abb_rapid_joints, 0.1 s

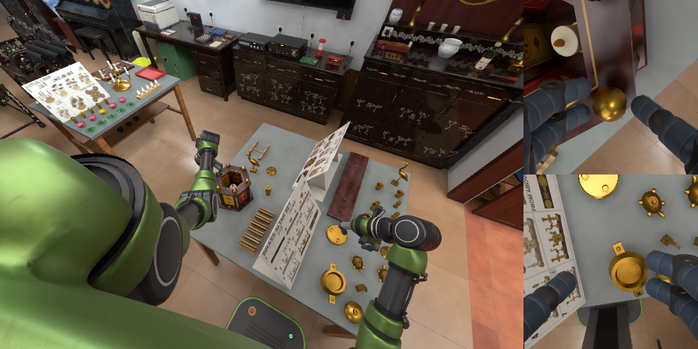R joints -5 1 127 39 -106 115, 463 -127 1146, 17 -2 -99, -9 -100 0, 53, tips 0 -36 145, 12 35 146, -12 34 146. L joints 33 31 57 -27 -88 -91, 550 551 985, 12 -18 -98, -51 83 -22, 31, tips 0 25 146, 12 -23 147, -12 -23 147. Torso joints 822. Base. Head 28 53. Camera 100 37 1820, 53 28 -80, 47 -88 0
T_ROB_R: MoveAbsJ [-4.6,0.7,126.7,39.1,-105.6,114.6], vmax, fine, tool0;
T_ROB_R: g_MoveTo 53.0;
T_ROB_R: Set_thumb [0.0,-35.6,145.2];
T_ROB_R: Set_index [11.5,34.6,146.5];
T_ROB_R: Set_middle [-11.5,34.4,146.3];
T_ROB_L: MoveAbsJ [33.1,31.4,57.5,-27.2,-87.9,-90.5], vmax, fine, tool0;
T_ROB_L: g_MoveTo 30.7;
T_ROB_L: Set_thumb [0.0,24.7,145.8];
T_ROB_L: Set_index [11.5,-23.0,146.8];
T_ROB_L: Set_middle [-11.5,-23.1,147.0];
Set_torso [822.3];
Set_base [0.0,0.0,0.0];
Set_head [28.0,52.7];

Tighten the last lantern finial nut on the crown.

T_ROB_R: g_MoveTo 53.4;
T_ROB_R: Set_index [11.5,34.9,146.5];
T_ROB_R: Set_middle [-11.5,34.7,146.3];
T_ROB_L: MoveAbsJ [33.4,34.2,52.8,-22.8,-102.3,-57.7], vmax, fine, tool0;
T_ROB_L: g_MoveTo 31.2;
T_ROB_L: Set_thumb [0.0,25.1,145.8];
T_ROB_L: Set_index [11.5,-22.4,146.8];
T_ROB_L: Set_middle [-11.5,-23.3,147.0];
Set_base [0.2,0.1,0.0];
Set_head [27.9,52.6];
